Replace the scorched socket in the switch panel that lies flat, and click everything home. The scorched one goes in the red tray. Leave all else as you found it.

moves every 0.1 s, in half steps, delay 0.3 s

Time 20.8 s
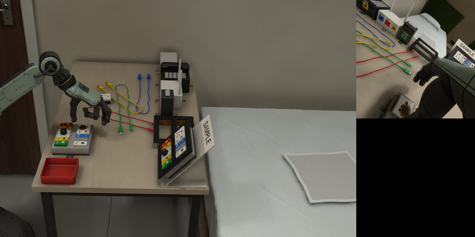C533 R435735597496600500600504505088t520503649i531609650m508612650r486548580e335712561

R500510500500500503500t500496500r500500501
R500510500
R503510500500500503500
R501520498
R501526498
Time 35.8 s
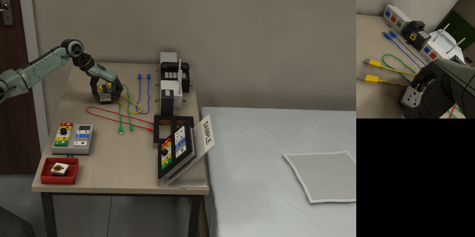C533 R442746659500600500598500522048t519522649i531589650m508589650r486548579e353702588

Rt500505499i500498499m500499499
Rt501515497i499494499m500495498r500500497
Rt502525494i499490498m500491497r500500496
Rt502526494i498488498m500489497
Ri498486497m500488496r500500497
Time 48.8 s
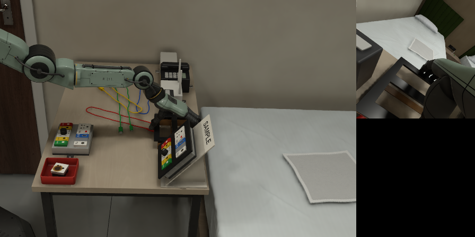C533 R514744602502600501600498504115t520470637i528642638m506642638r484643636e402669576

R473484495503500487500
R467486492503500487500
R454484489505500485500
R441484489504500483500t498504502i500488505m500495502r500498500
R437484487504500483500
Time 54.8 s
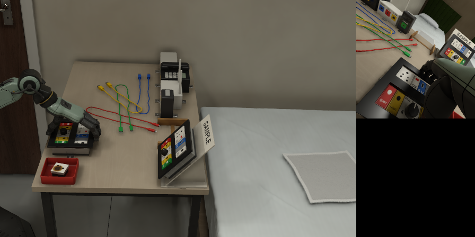C533 R423744585500600502600500505115t519470637i527642638m506642639r484642635e315713553

R497508500
R498512499t499501500r500499500
R498514499
hold
R500514500500500500500
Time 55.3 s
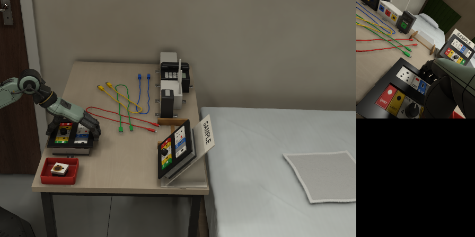C533 R423744585500600502600500505115t519470637i527642638m506642639r484643635e315713553

hold
hold
R500496500500502500500
R500480500
Rt501502500i500489505r500501500
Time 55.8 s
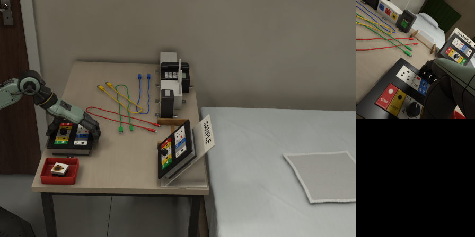C533 R422746585499600502600501505115t519469637i527641638m505641640r484642634e314713553

R500498500
R498504499
R498506499m500495501r500498501
hold
R498504499
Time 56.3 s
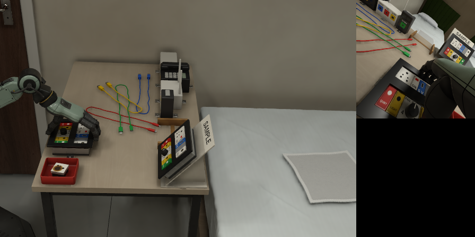C533 R422744585499600502600501504115t518469637i528641638m506641640r484643634e315713553

R500504500t503502501i499488505
R500506500
R500504500
R500504500
hold
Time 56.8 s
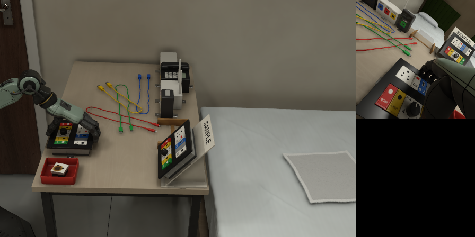C533 R422745585499600502600501504115t520469637i527641639m506641640r484642635e314713553

hold
Rt499502500
hold
R500502500
R500508500
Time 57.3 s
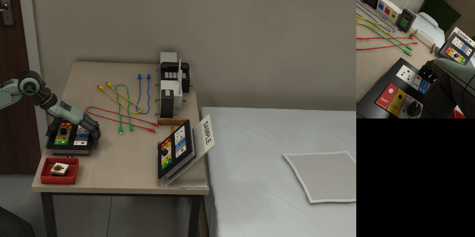C533 R422746585499600502600501504115t521469637i527641638m505641640r484642635e314713553

R500514500
R500522500
R500532500
R500540500t501507503i500493503m500497500
R500544500
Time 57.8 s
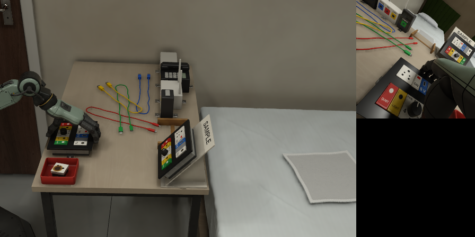C533 R422746585500600503600500504115t519469637i527642638m505642639r484642635e314713553

R503538500
hold
hold
R506522500
R506512500
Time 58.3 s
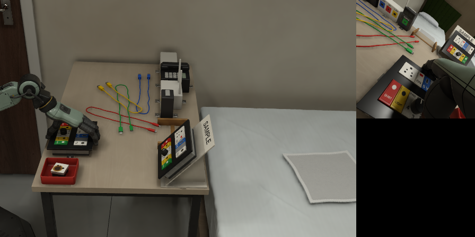C533 R422749585499600503600501504115t520470637i527646635m505642638r484645634e313713553

R506502500
R506494500
R506492500
R506490500
hold
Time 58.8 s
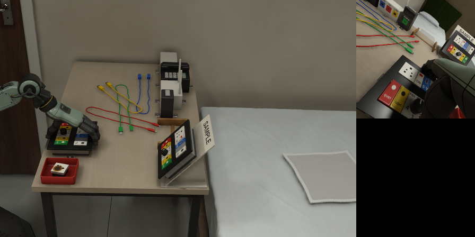C533 R422749585499600502600501504115t521470637i527646636m506642638r484644634e313713553

R506490500
hold
hold
R506494500t499503502i500495503m500499501r500499500
Rt499500500i500501500m500501500r500501500
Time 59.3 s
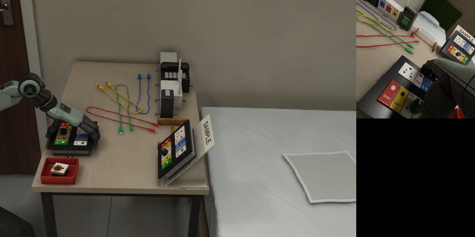C533 R422748585498600502600502504115t521470637i527645636m506642639r484644634e313713553

R504496501t500500499i500501499m500501499r500501499
R504494501t500500499r500501499
R506480500t500499499i500500499m500501498r500501499
R506464500t502498499i500501499m500501498r500501499
R503452500t503494496i500505496m500504495r500505496
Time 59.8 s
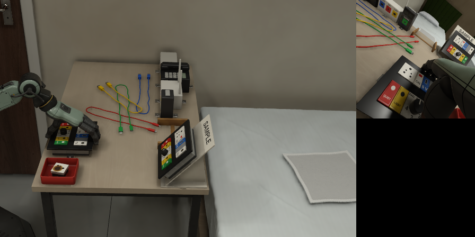C533 R422748585498600502600501504115t520469637i528647635m506643638r484645633e313713553

R499444502500500497500t502494495i500503497m500505496r500504496
R493430502501500487500t500497496i500501499
R487422499500500479500i500499500
R482424500499498470500
R482432500498498466500i500499500
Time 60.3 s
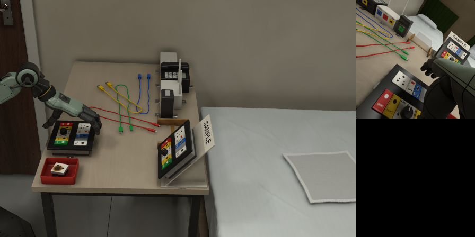C533 R422736585502600503600498504115t520462632i528650632m506648633r484650629e316713553

R484450500499500470500
R489466501500500479500
R494484500
hold
hold
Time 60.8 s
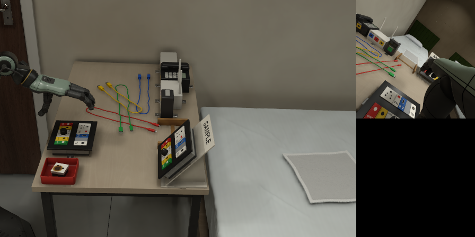C533 R419718585528596502596472504115t520463631i528649632m506649633r484650629e305712548

hold
hold
hold
hold
hold
